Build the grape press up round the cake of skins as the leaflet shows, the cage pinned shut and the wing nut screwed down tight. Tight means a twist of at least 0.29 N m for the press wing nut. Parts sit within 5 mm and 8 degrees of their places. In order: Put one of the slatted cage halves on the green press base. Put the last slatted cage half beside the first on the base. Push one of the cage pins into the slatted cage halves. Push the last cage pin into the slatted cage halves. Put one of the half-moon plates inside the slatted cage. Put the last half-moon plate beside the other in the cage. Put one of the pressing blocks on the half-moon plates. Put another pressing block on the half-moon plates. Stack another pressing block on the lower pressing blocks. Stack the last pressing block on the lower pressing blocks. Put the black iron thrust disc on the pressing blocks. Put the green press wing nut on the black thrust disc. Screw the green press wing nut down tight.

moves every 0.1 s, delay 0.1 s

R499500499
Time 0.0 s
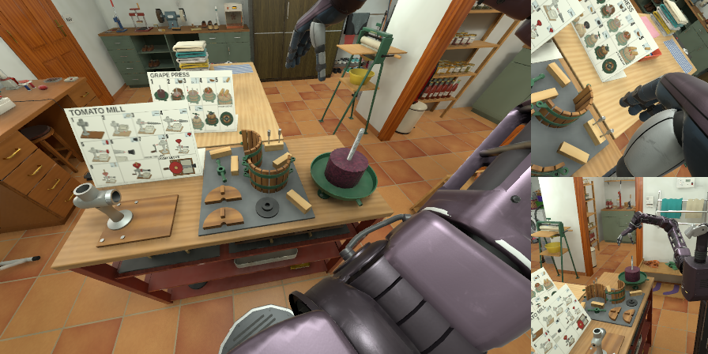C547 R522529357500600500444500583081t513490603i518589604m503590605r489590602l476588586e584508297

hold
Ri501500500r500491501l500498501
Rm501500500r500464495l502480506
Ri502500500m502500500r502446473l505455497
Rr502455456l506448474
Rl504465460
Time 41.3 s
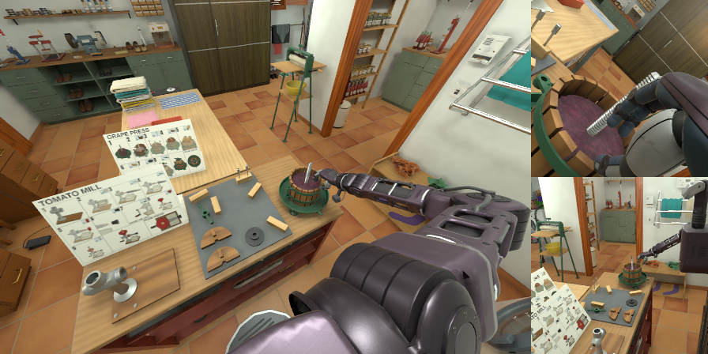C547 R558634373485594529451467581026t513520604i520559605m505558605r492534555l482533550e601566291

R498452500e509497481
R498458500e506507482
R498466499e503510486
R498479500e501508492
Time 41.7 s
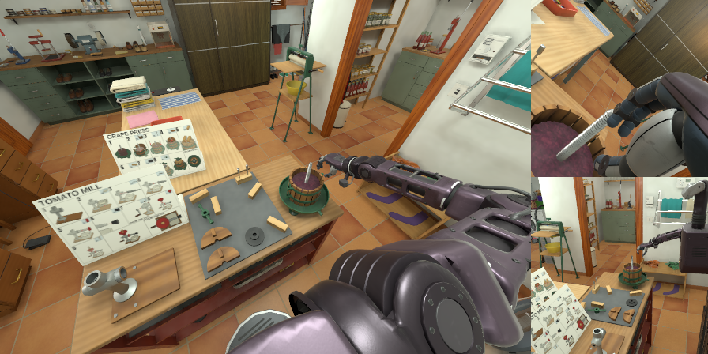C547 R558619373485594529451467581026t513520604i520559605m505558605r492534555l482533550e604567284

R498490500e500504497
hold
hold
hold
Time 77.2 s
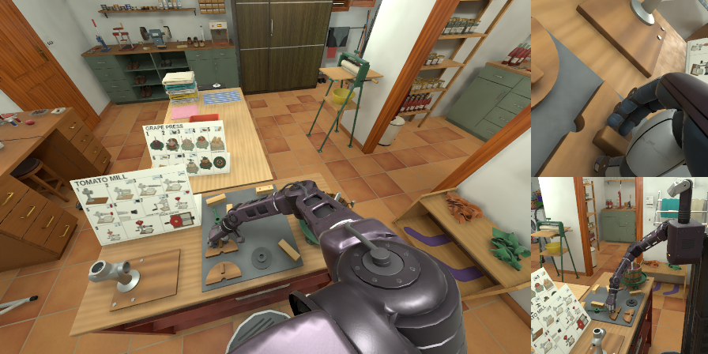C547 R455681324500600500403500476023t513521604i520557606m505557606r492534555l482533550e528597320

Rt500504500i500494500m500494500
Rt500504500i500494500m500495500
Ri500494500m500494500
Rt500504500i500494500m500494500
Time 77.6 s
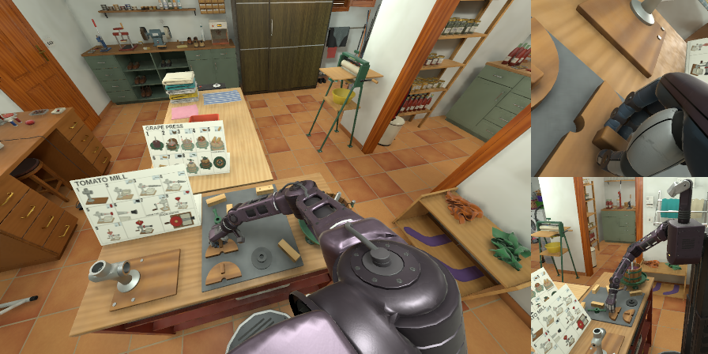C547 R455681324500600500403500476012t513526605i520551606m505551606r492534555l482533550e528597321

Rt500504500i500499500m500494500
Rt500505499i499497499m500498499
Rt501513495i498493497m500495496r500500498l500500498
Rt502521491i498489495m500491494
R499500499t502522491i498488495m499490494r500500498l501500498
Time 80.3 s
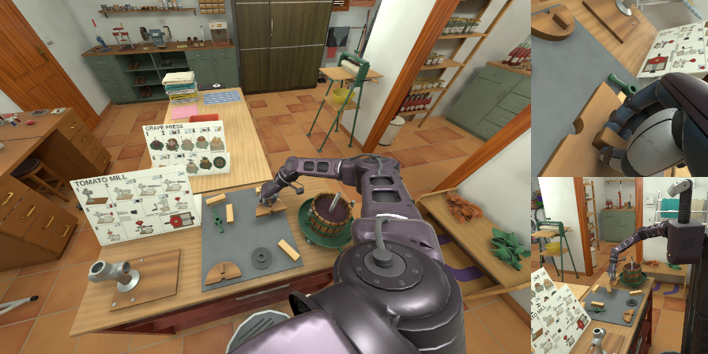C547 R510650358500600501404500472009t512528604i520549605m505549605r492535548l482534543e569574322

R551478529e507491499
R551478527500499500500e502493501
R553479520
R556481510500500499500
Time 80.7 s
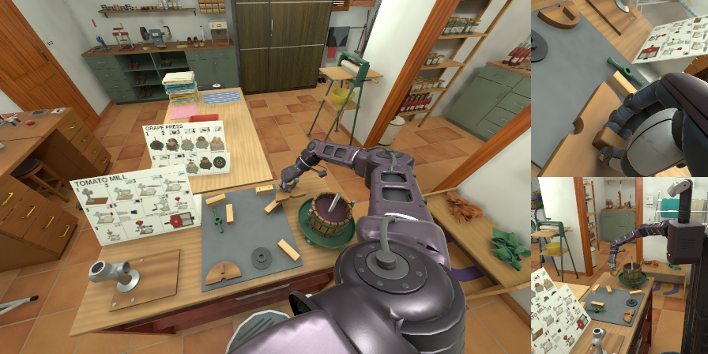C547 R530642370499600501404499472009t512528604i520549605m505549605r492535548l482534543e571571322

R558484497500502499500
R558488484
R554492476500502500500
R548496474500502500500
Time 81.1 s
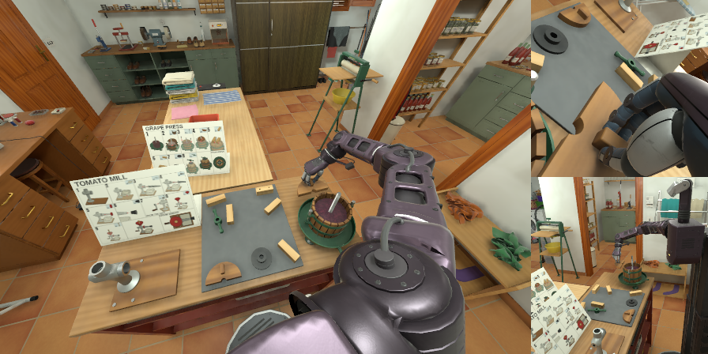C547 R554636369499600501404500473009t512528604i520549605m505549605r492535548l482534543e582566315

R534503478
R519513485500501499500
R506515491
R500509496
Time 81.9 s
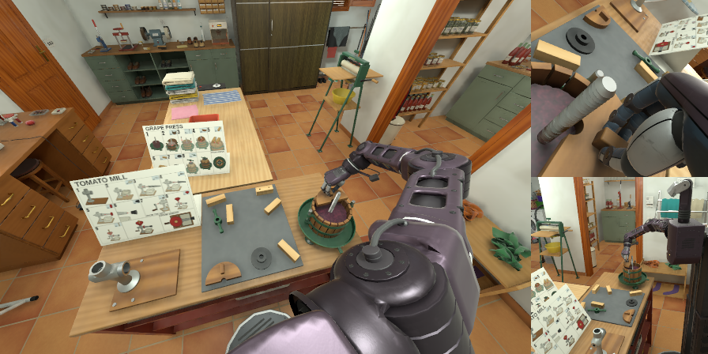C547 R566640361500600501403500475009t512528604i520549605m505549605r492535548l482534543e587564311

hold
R498499500
hold
R498499499
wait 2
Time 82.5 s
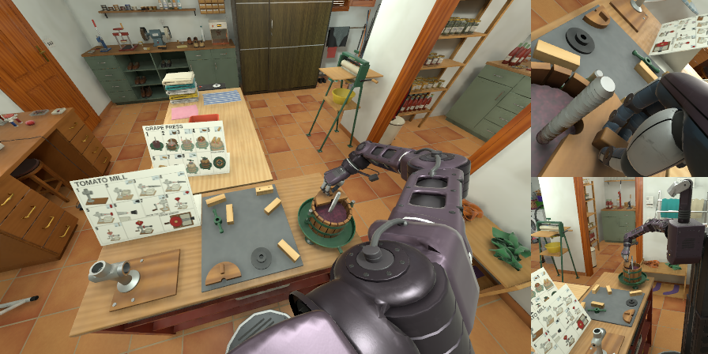C547 R566640361500600501403500475009t512528604i520549605m505549605r492535548l482534543e587564312

hold
R500502496498501500500t504522491m500490496r500501499l500501500
R501506493496502500500
R501511494497502500500
R500513497
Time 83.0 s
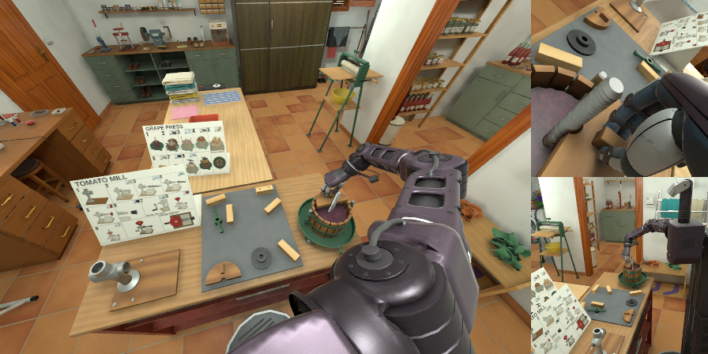C547 R566643360500600497403499477009t513528604i520549605m506549605r492536547l482535543e586566312

R499514499
R498514499
R499515500
R499515499
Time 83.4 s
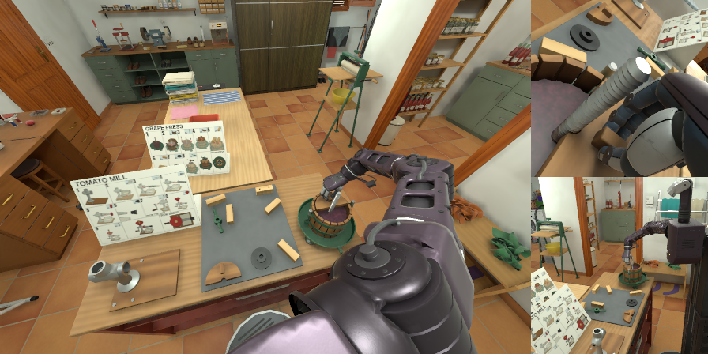C547 R566649360500600497403499477009t513528604i520549605m506549605r492536547l482535543e583570313

R499510499
hold
hold
Rt502517494i498491497m499492496
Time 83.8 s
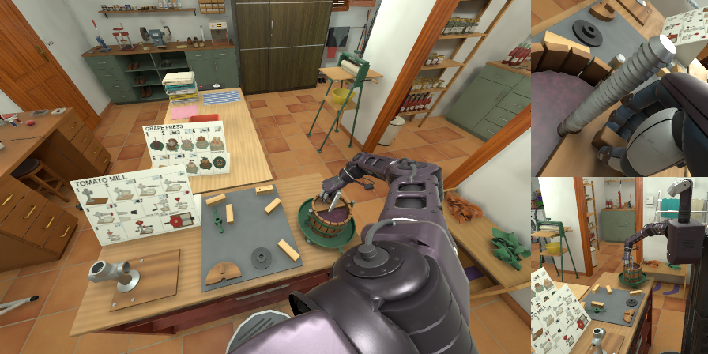C547 R566651360500600497403499477010t513527604i520549605m506549605r492536547l482535543e582572314

Rt501506498i499497499m500497499
Rt500499500i500501500m500501500
Rt500497500i500503500m500503500
Rt500495500i500505500m500505500
Rt500494500i500507500m500508500r500500503l501498502
Rt500497500m500505500r500499503l500499502
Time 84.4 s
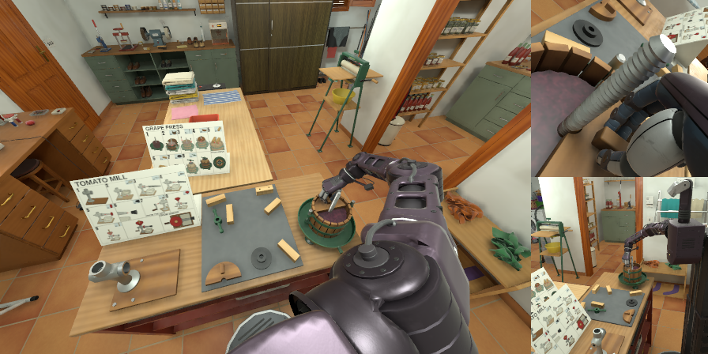C547 R566652360500600497403499477019t513522604i520554605m506554605r492536547l482535543e582572314

Ri500503500r500498506l500498505
Rt500501500r500500504l500499504
Rr500500503l500500502
Rr500500502l501500501
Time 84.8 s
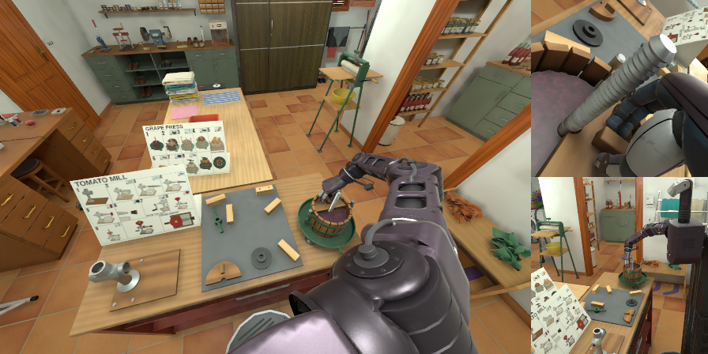C547 R566652360500600497403499477022t513522604i520557605m506557605r492534553l482533548e582572314

Rr500500502l501500501
hold
Rr500500501l500500501
R499493499r500499501l500500501
R499483499l500500501
R500474499t500496500i499504500m500504500l500500501
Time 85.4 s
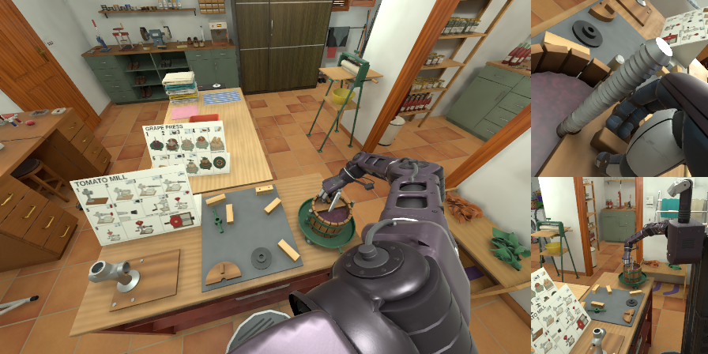C547 R566649360500600497403499477022t513522604i520557605m506557605r492534555l482533549e583570313

R500470498500501500500
R501464498
R501455497500502500500i500501500
R501447497500503500500
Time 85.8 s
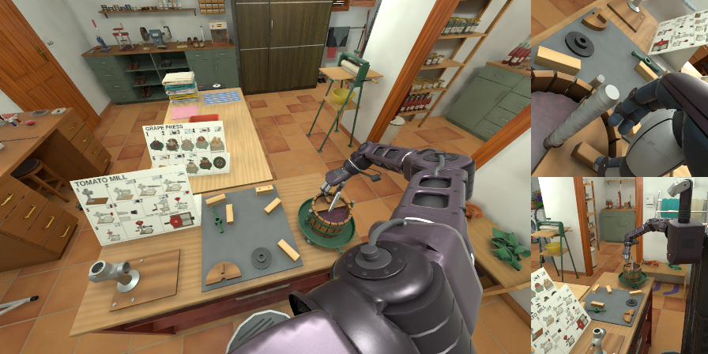C547 R567635359500600498402500479030t513518604i519561605m506561605r492534555l482533550e590561309

R501443496499504500500
R495443498499504500500
R484448503500505500500
R480464506
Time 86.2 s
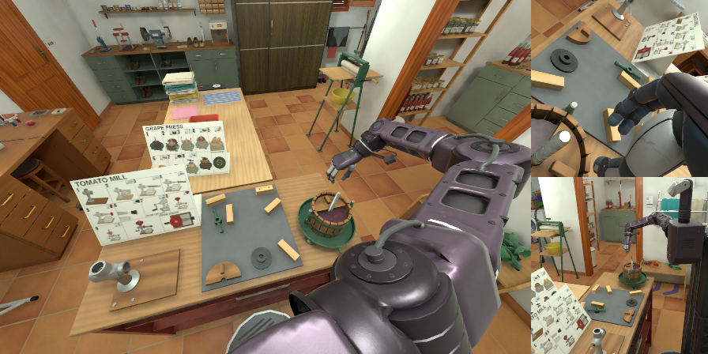C547 R565613359501600498401500485030t513518604i520561605m506561605r492534555l482533550e595551304

R486485506500499501500
R495500504499496501500
R503505501499496501500
R507504498500497500500
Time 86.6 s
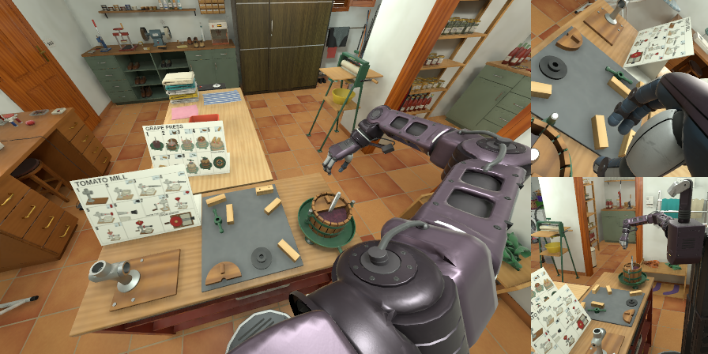C547 R563610361500600497402499482030t513518604i520561605m506561605r492534555l482533550e594552305

R509504495500497500500
R509504495500497500500
R506503496500498500500
R503502498
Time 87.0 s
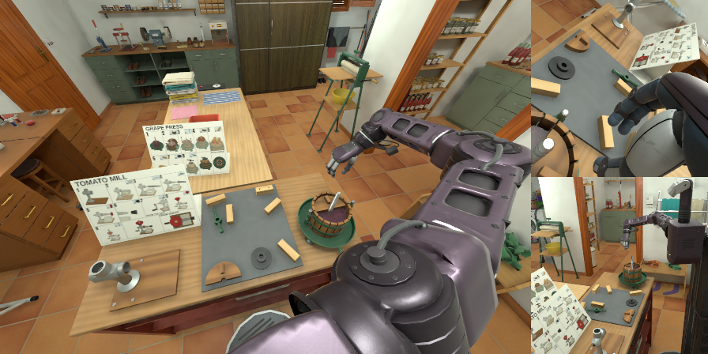C547 R566611360500600497402499478030t513518604i520561605m506561605r492534555l482533550e594552305

hold
hold
hold
B500502499
B502509495
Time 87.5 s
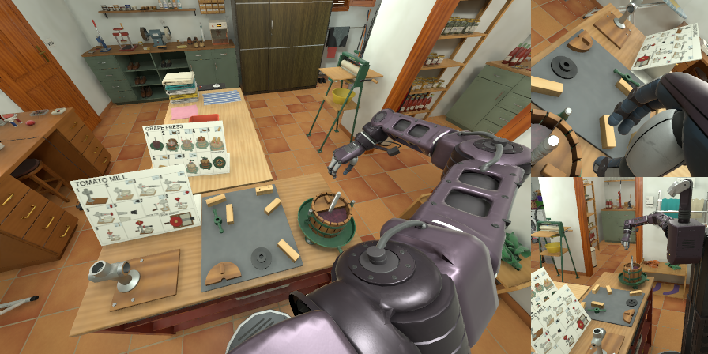C547 R567612360500600497402499478030t513518604i520561605m506561605r492534555l482533550e594552305

B505520488
B508533481
B510544474
B512553469
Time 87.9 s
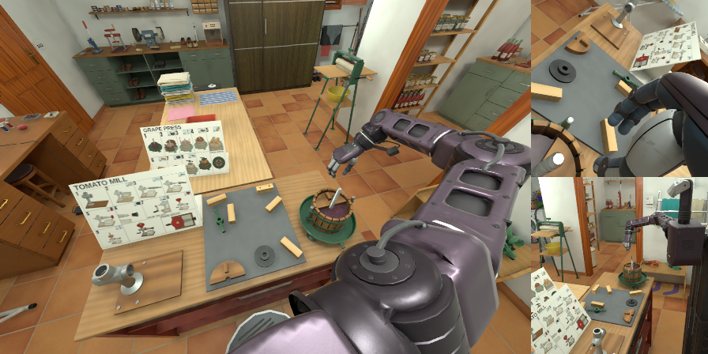C547 R565612359499600497402499478030t513518604i520561605m506561605r492534555l482533550e593552304

B514559465
B515563463
B515563462
B514559465
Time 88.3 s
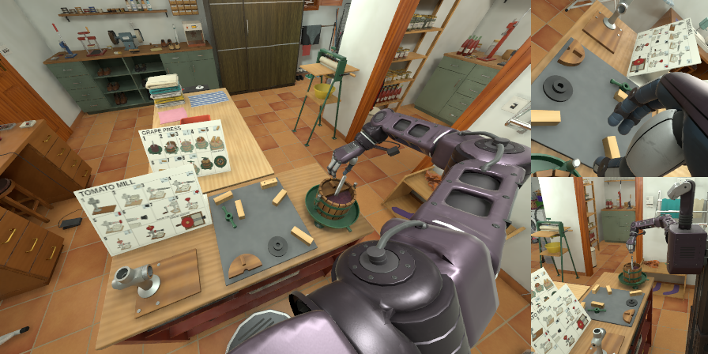C547 R566611360500600497402499478030t513518604i520561605m506561605r492534555l482533550e594552306

B513555468
B511547473
B509536479
B506524485
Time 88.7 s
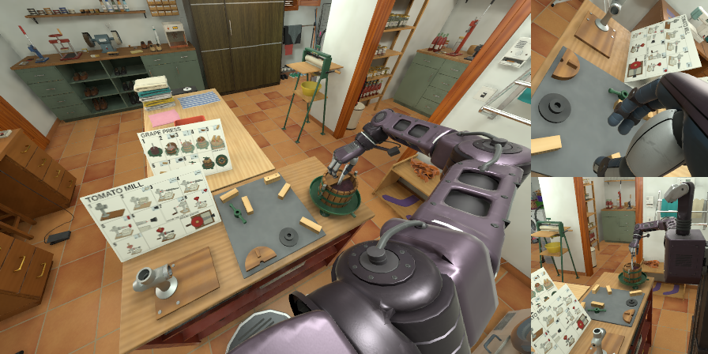C547 R567611360500600497402499478030t513518604i520561605m506561605r492534555l482533550e595552306

B503512493
hold
hold
hold
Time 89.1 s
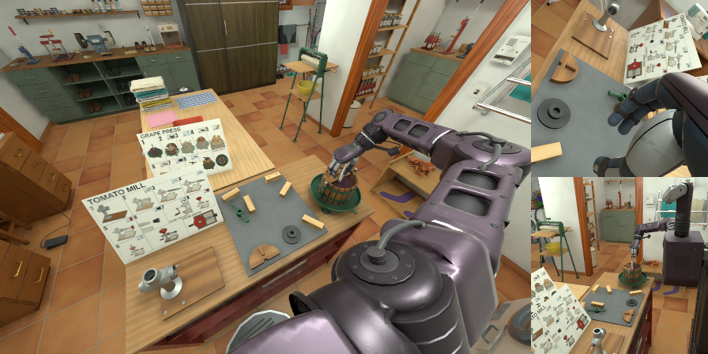C547 R567612360499600497402499478030t513518604i520561605m506561605r492534555l482533550e594552305

hold
hold
hold
hold
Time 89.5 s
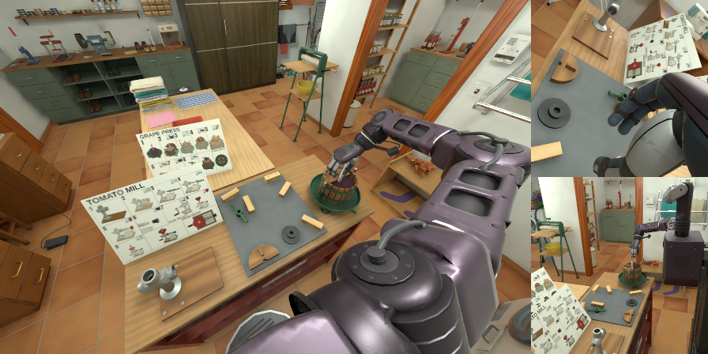C547 R567611360500600497402499478030t513518604i520561605m506561605r492534555l482533550e594552305

hold
R488508493500498500500
R475517485500496500500
R463527478500495500500
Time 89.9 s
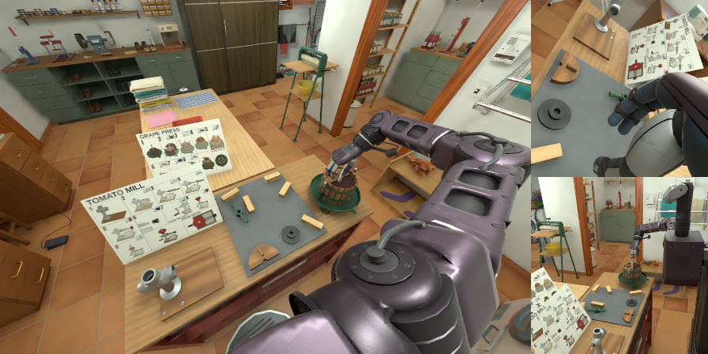C547 R561616356500600497403499475030t513518604i520561605m506561605r492534555l482533550e594552305

R457531475500494500500
R455534474501493500500
R454534473501493500500
R455534473500494500500
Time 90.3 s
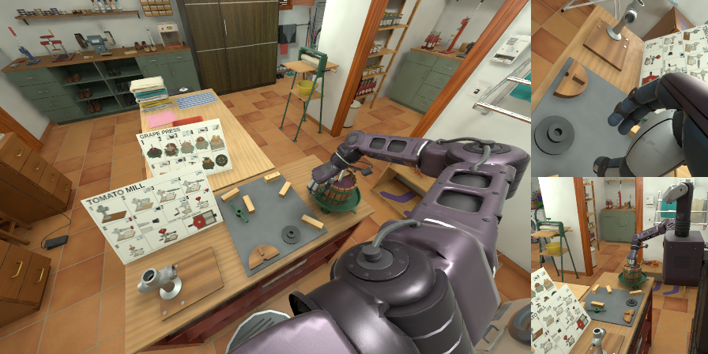C547 R545628347501600498405500467030t513518604i520561605m506561605r492534555l482533550e593555306

R454534472500495500500
R454535472501495501500
R455534472501495501500
R456535472501496500500
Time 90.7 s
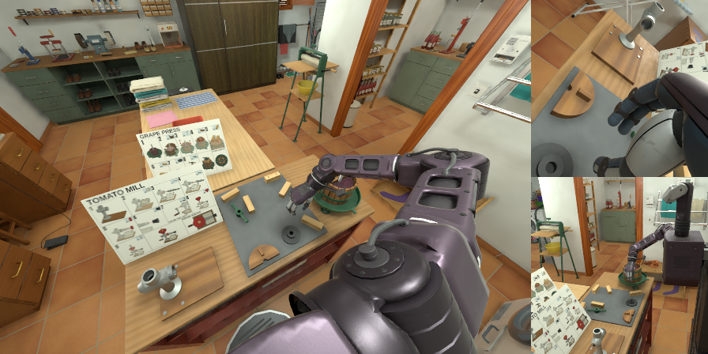C547 R526644335500600498408500460030t513518604i520561605m506561605r492534555l482533550e588564310

R455535471501496500500
R455534472501496500500
R455534471501496501500e474530511
R456534472501497501500e471530510
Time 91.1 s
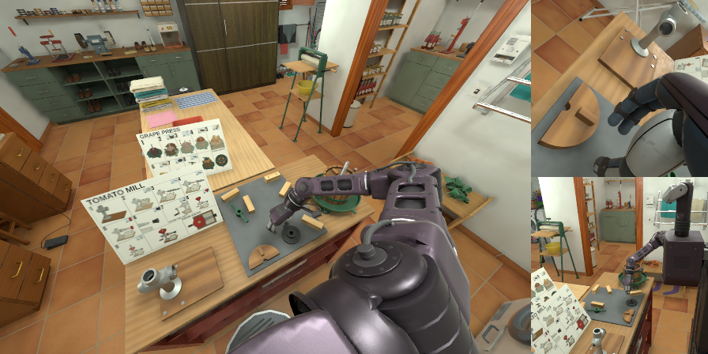C547 R510656325500600499410500456030t513518604i520561605m506561605r492534555l482533550e579576315

R459534474501497500500e470530508
R469533480501498500500
R480529487501498500500
R492518494
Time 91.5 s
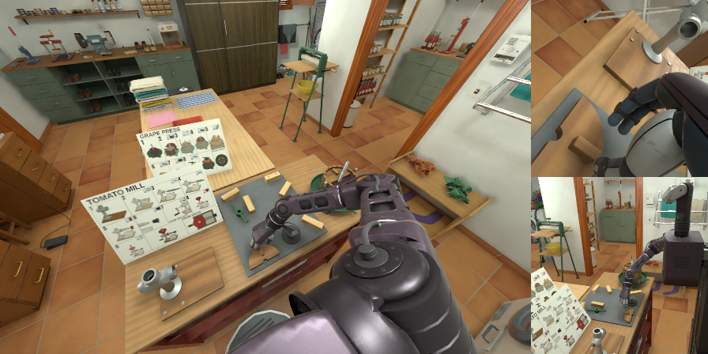C547 R498671317500600500412500452030t513518604i520561605m506561605r492534555l482533550e569587316

hold
R500501499
hold
hold
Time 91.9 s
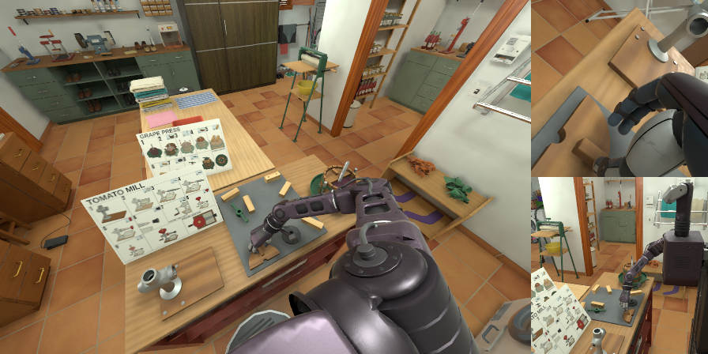C547 R497671316500600500412500452030t513518604i520561605m506561605r492534555l482533550e568589316

hold
R499509499
R499519499
R499524499
R499522499
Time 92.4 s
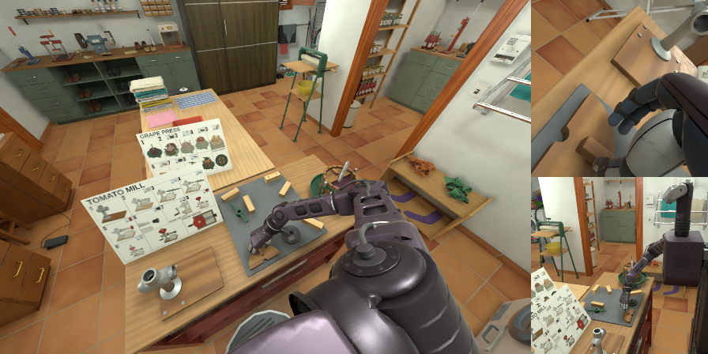C547 R497677316500600500412500452030t513518604i520561605m506561605r492534555l482533550e565592315

R500514499
hold
R500500500
Rt500504500i500495500m500494500
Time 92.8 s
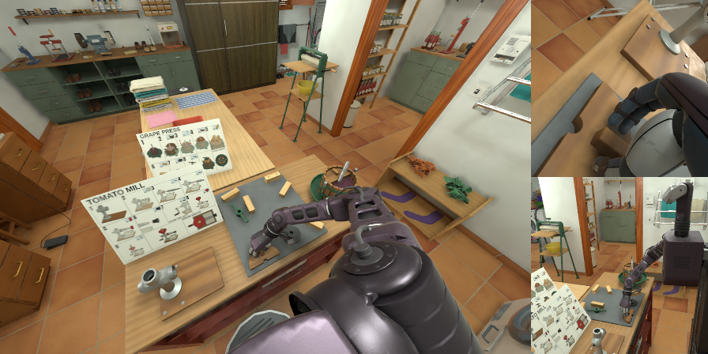C547 R497681316500600500412500452030t513518604i520561605m506561605r492534555l482533550e564595314

hold
Rt500504500i500494500
Rt500504501i500494500m500494500
Ri500494500m500494500
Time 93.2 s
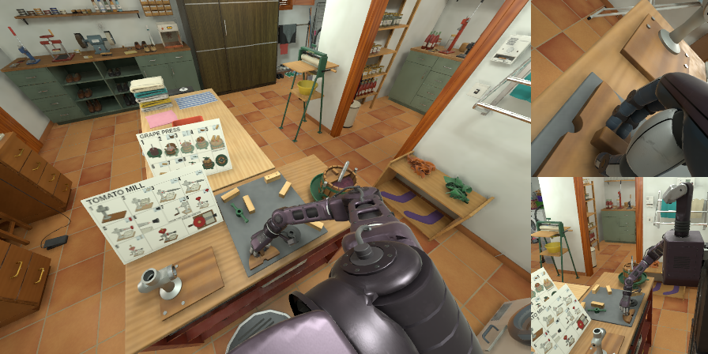C547 R497681316500600500412500452020t513522604i520554606m506554606r492534555l482533550e564595314

Rt500504500i500494500m500494500
Rt500506500i500494500m500494500
Rt500506500i500494500m500494500
Rt500505499i500497499m499497499
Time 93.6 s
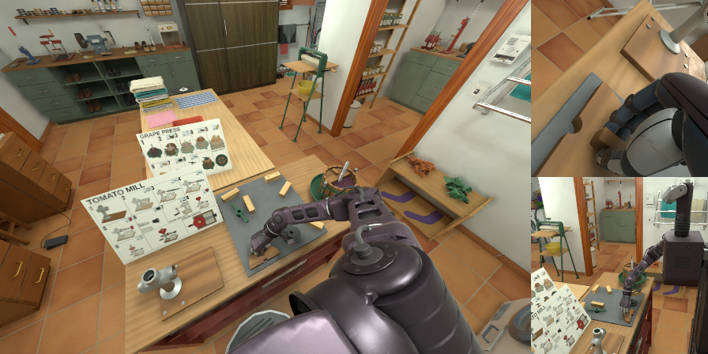C547 R497681316500600500412500452011t513525606i520549606m506548607r492534555l482533550e564595314

Rt501513495i499494497m499494496r500500498l500500499
Rt502522491i498491495m499491494l501500498
Rt502524490i498489495m499490494r500500497
Ri497488496m499489495l501500498
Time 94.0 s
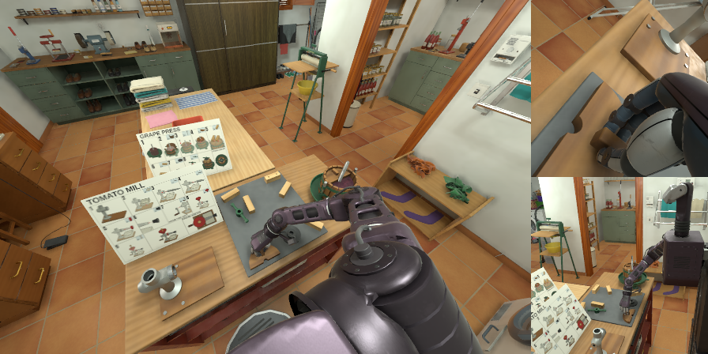C547 R497681316500600500412500452009t513527604i521548605m505548605r492534553l483533548e564595314

Rr500500498l500500498
Rr500500498l500500498
Ri498488495r500500498l500500498
hold
Rm499489494r500500498l500501498
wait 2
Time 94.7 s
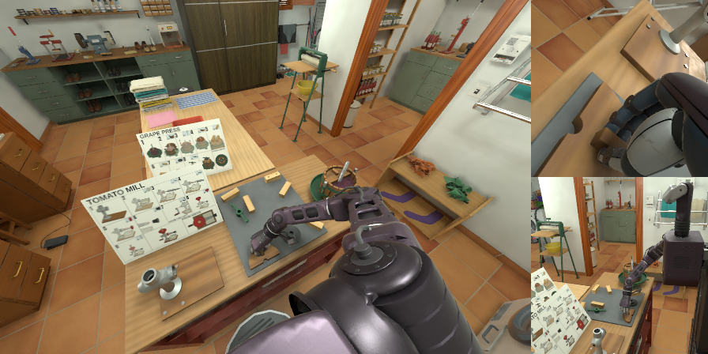C547 R497681316500600500412500452009t512527604i520548606m504548605r492533550l482533545e564595314

Rr500501498l500501499
R500500500
hold
hold
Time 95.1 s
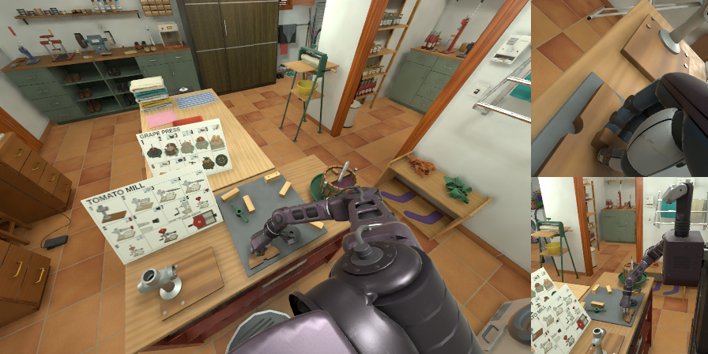C547 R498681317500600500412500452009t512527604i520548606m504548605r492534548l482535544e564595314

Rr499501499l500501499
hold
R500494499500501500500
R501483499
R506472501500505500500
R514466502500510500500
